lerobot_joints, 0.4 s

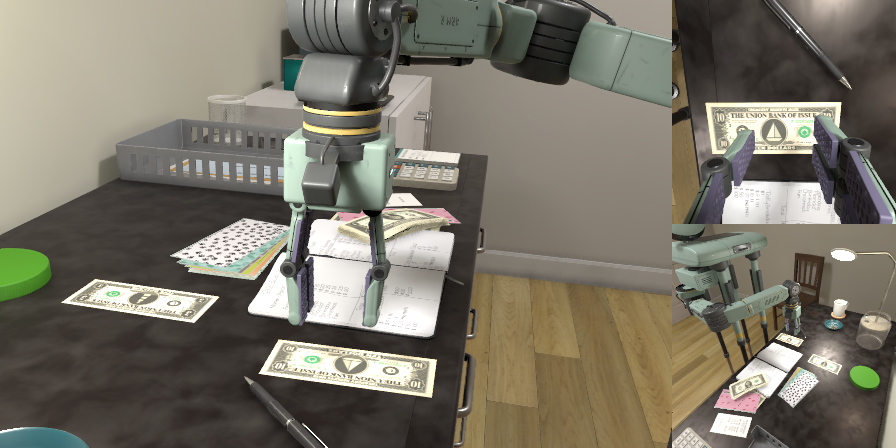R joints -72 100 -85 91 -79 94 -22, -29 484 72, 0 -1 -100, -9 100 -1, 50. Torso joints 549. Camera -564 326 336, 91 27 -33, 30 -95 3
{"j1.pos": -71.7, "j2.pos": 100.1, "j3.pos": -85.4, "j4.pos": 90.5, "j5.pos": -79.4, "j6.pos": 94.4, "j7.pos": -22.2, "grip.pos": 41, "t1.pos": 549.1}

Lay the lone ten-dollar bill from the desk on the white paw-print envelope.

{"j1.pos": -70.1, "j2.pos": 99.0, "j3.pos": -86.5, "j4.pos": 91.5, "j5.pos": -81.0, "j6.pos": 92.9, "j7.pos": -23.6, "grip.pos": 41, "t1.pos": 549.1}
